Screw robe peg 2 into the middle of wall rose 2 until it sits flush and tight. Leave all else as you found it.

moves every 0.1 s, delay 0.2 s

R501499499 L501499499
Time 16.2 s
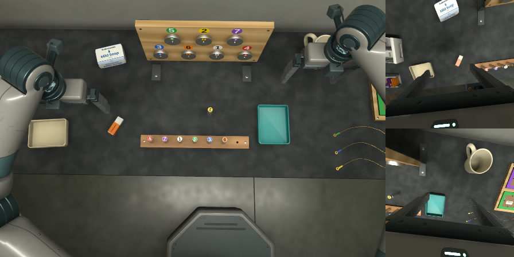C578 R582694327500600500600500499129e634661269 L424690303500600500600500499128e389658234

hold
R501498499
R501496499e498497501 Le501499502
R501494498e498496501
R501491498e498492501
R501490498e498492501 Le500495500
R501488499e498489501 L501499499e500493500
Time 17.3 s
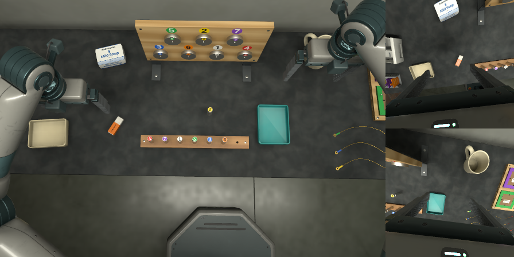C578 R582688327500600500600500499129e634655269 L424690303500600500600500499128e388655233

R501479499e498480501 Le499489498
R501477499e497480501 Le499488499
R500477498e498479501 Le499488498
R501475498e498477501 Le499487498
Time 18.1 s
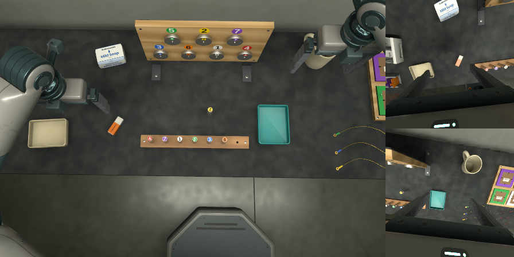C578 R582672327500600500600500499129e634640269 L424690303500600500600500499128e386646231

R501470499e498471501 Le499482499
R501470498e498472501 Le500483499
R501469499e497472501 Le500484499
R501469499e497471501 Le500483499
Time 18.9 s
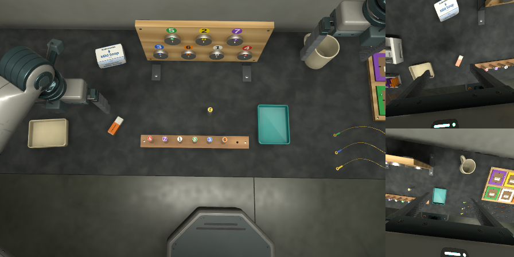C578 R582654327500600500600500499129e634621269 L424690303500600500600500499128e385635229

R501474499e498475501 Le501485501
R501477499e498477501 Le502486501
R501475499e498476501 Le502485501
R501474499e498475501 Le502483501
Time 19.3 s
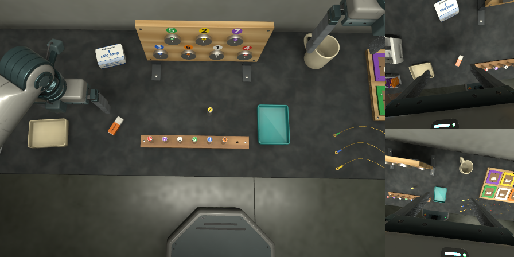C578 R582645327500600500600500499129e634612269 L424691303500600500600500499128e384629228

R502472498e498474501 Le502483501
R502474498e498475501 Le503484502
R502474498e498475501 L501498498e503484502
R501476499e498475501 Le503484502
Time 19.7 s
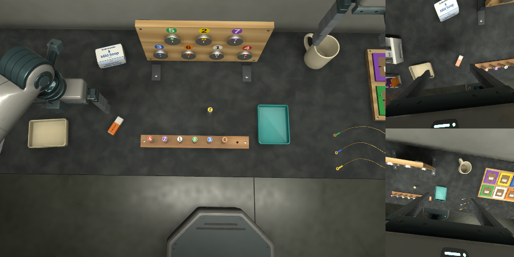C578 R582636327500600500600500499129e634604269 L424691303500600500600500499128e385623227

R501477499e498476501 Le503484502
R501479498e498478501 Le504486503
R501480498e498480501 Le504488503
R501482498e498482501 Le504490503
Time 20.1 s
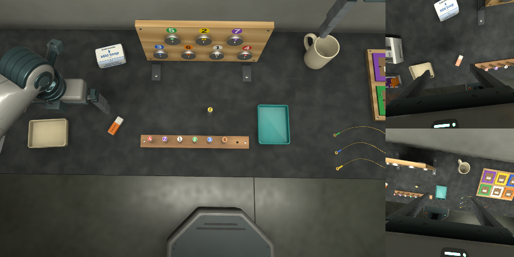C578 R582628327500600500600500499129e634596269 L424690303500600500600500499128e385618227

R501483499e497484501 Le503491503
R501485499e497486501 L502498499e503492503
R501486499e497488501 Le503494503
R501488498e497490501 Le503495503
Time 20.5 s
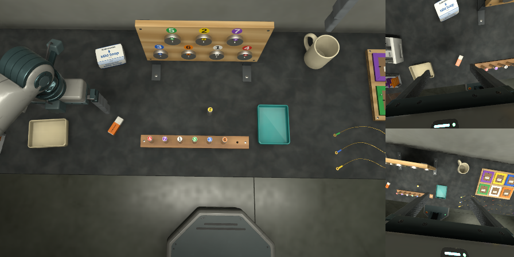C578 R582623327500600500600500499129e634590269 L424691303500600500600500499128e385614227

R501490498e497492501 L501497499e503496503
R501493498e497494501 Le503497503
R501495498
hold
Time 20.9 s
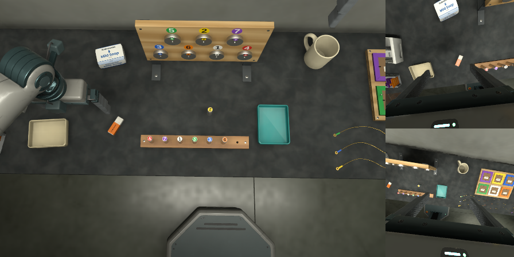C578 R582619327500600500600500499129e634587269 L424690303500600500600500499128e386612227

hold
hold
L511501499500500500490
L523503500500501500480
L541507502
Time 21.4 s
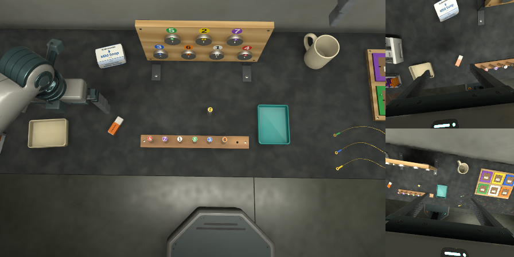C578 R582619327500600500600500499129e634586269 L424690303500600500600500499127e386612227

R502499499 L554509503500502501490
L563511504
L565511504500502500490e531513533
L565511503
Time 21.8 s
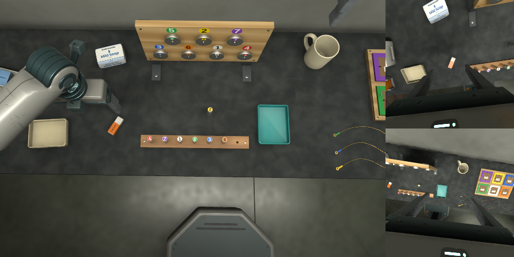C578 R582619327500600500600500499129e634586269 L440694305500600500600500497098e392616235

L564511503501502500490
L564512503501502500500
L564512503500502500490
L564512504500502500500
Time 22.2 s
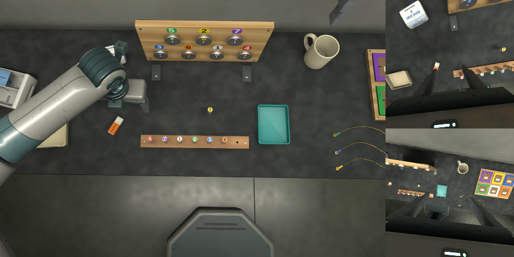C578 R582619327500600500600500499129e634586269 L461698306500600500600500495078e403621245

L565512504500502500490
L565512503e547513528
L564512503501502500490
L564511503501502499500
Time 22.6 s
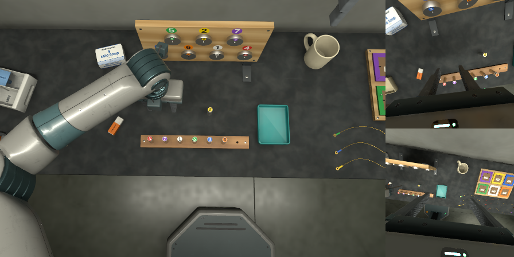C578 R582619327500600500600500499129e634586269 L483702308499600499600501493058e417626254

L563511504501502499490
L558511503
L550509503500502500500
L536506501
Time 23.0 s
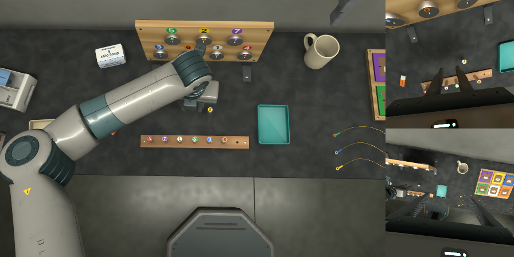C578 R582619327500600500600500499129e634586269 L504707310500600500600500491038e434631262

L523503501
L511501499
L504500499
hold
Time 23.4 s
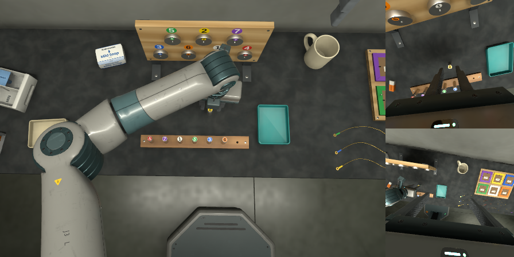C578 R583619327500600500600500499129e634586269 L514709310499600500599501489038e443632265

hold
hold
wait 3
L499498498
hold
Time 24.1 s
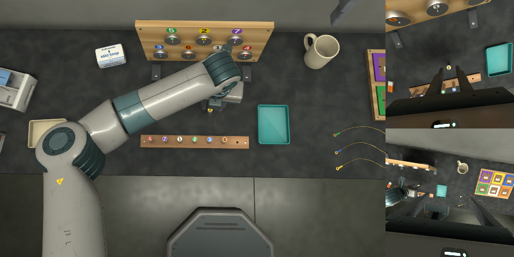C578 R582619327500600500600500499129e634586269 L514709310500600500599500489038e443633264

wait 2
L499505499
L499512499
L499523499e505509497
L499529499e507511497
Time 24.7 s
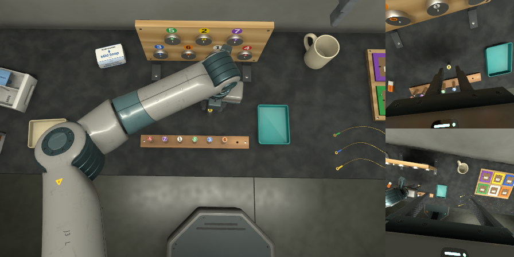C578 R582619327500600500600500499129e634586269 L514709310500600500599500489038e443633264

L499532499
L500530499
L500523499
L500515499
